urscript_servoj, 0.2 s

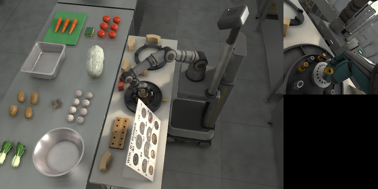R joints -17 57 28 54 -9 108 -155, 424 234 95, 0 0 -100, -96 -27 0, 21, tips 13 22 104, 18 55 105, 3 55 105. Torso joints 502. Base. Camera 252 1232 1560, 10 -55 -83, -99 -16 -1
servoj([-0.3032, 0.9985, 0.4845, 0.9345, -0.1513, 1.8808, -2.7067])
rq_move(190)
set_thumb([0.013, 0.022, 0.104])
set_index([0.018, 0.055, 0.105])
set_middle([0.003, 0.055, 0.105])
set_torso([0.502])
set_base([0.000, 0.000, 0.0000])

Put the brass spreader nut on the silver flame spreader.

servoj([-0.3044, 1.0046, 0.4836, 0.9292, -0.1529, 1.8798, -2.7082])
rq_move(237)
set_thumb([0.014, 0.040, 0.099])
set_index([0.017, 0.043, 0.101])
set_middle([0.004, 0.047, 0.102])
set_base([0.000, 0.000, 0.0001])
